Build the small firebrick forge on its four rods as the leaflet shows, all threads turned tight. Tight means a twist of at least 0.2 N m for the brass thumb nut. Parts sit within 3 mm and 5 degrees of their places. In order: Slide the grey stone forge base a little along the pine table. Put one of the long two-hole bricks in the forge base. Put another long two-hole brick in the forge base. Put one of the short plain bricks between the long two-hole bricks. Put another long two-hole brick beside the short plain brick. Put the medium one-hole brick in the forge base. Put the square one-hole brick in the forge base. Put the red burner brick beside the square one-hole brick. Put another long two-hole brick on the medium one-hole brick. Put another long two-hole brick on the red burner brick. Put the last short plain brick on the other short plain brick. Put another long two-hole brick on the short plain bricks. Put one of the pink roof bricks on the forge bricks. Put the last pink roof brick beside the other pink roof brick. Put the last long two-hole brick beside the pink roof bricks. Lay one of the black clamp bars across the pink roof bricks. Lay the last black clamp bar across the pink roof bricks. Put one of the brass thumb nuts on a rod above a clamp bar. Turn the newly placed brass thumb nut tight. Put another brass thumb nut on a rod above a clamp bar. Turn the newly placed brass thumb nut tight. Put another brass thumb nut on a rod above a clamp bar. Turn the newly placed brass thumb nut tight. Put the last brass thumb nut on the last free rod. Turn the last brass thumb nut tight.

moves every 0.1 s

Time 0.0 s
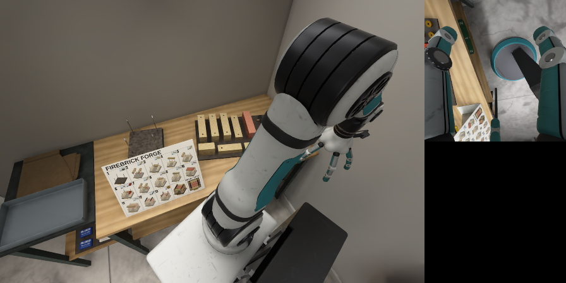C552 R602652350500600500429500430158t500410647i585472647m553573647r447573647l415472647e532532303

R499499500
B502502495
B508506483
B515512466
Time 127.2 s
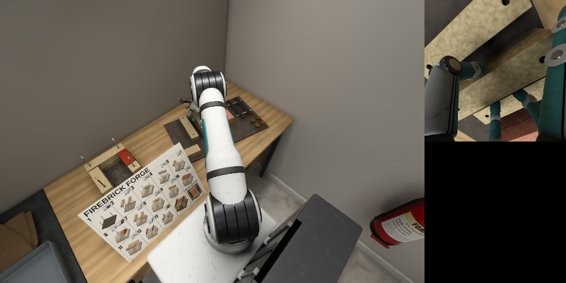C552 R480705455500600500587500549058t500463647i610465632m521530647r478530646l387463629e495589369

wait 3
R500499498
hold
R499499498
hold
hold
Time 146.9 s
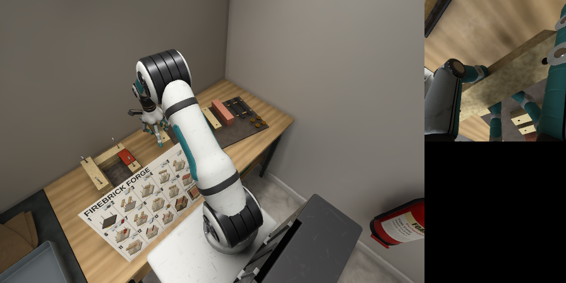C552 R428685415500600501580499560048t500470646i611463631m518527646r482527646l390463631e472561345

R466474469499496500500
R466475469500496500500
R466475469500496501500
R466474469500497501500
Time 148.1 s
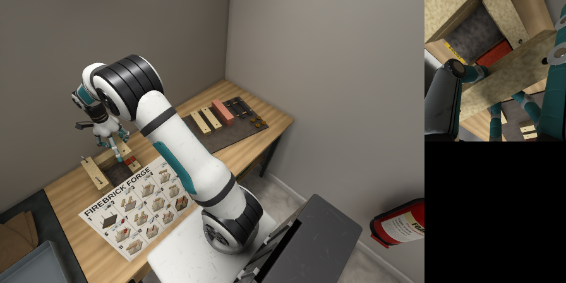C552 R391669383500600501571499570048t500470646i611463631m518527646r482527646l390463631e460555327

R502499500
hold
hold
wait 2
R502499501
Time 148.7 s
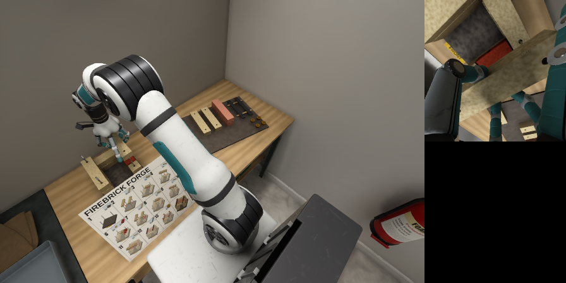C552 R390669383500600500571500570048t500470646i611463631m518527646r482527646l390463631e460555327

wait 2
R502498500
hold
R502500500
R502503500
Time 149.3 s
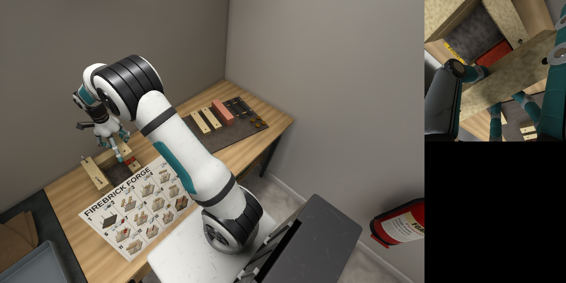C552 R391670383500600501571500570048t500470646i611463631m518527646r482527646l390463631e460555328

R502506500
R501507500
R501505500
R501502500
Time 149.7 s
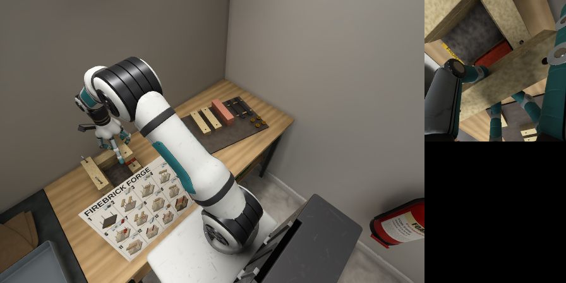C552 R391673383500600500571500570048t500470646i611463631m518527646r482527646l390463631e459557328

hold
hold
hold
R502510500
R502523500
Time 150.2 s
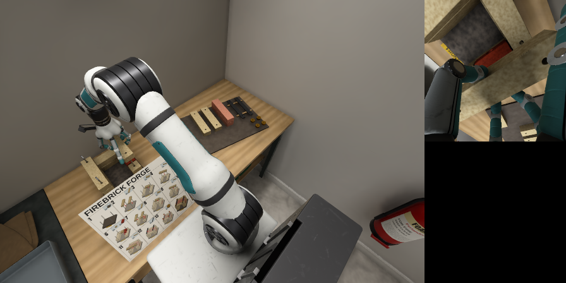C552 R390675383500600501571500570048t500470646i611463631m518527646r482527646l390463631e458558329

R502534500
R501536500
R502532499
R502524499
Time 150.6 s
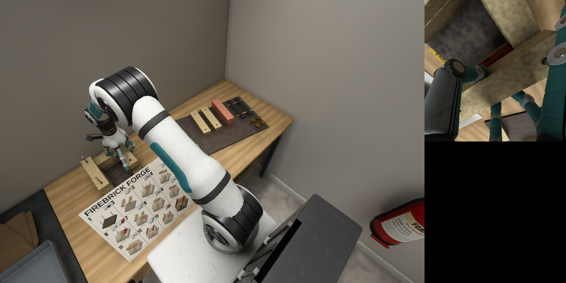C552 R391690383500600500571500570048t500470646i611463631m518527646r482527646l390463631e454565332

R501512500
R501503500
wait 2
Rt500516492m493487494r508486494
Rt500499500m500499500r500499500
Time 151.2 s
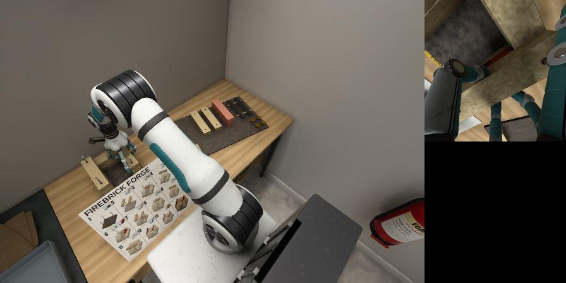C552 R391694383500600500571500570048t500469646i611463631m518527646r482527646l390463631e453567333

Rm500501500r500501500
Rm500501500r500501500
Rt500501500r499500500
Rt500500499m501500500r499500500
Rt500498499m502502499r498502499
hold
Rm501501500
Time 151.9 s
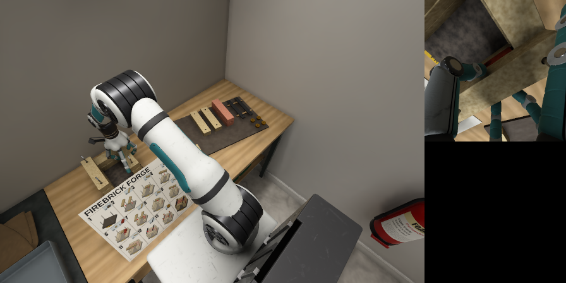C552 R391694383500600500571500570054t500466646i611463631m520530646r480530646l390463631e453567333

Rt500498500r499500500l499500499
Rt500498501i501500499m501499501l498500499
Rr499499501
hold
Ri501500499l499500499
hold
R502492500
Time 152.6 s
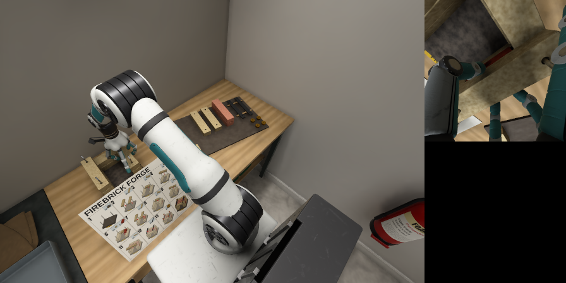C552 R391694383500600500571500570058t500463646i612463630m521530647r478530647l389464631e453567333

R502479500
R507466501499497500500
R516457503499493500500
R528463507500488500500
